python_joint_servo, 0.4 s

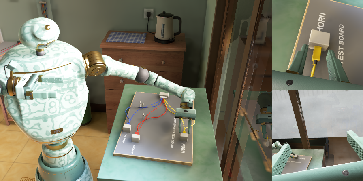R joints 78 33 -38 126 -121 59 -2, 429 5 554, 35 93 -7, 93 -35 10, 110. L joints -19 60 26 52 -82 86 -126, 313 646 53, 63 -43 -65, -58 -82 -2, 37. Torso joints 335. Base. Camera 1304 -92 1043, -78 35 -52, 42 91 0
right.servo_j([1.366, 0.580, -0.661, 2.199, -2.111, 1.026, -0.026])
right.gripper.move(0.110)
left.servo_j([-0.336, 1.041, 0.448, 0.911, -1.431, 1.494, -2.204])
left.gripper.move(0.037)
torso.move(0.335)
base.move(0.000, 0.000, 0.000)

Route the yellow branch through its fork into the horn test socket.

left.servo_j([-0.494, 1.060, 0.594, 1.026, -1.414, 1.496, -2.132])
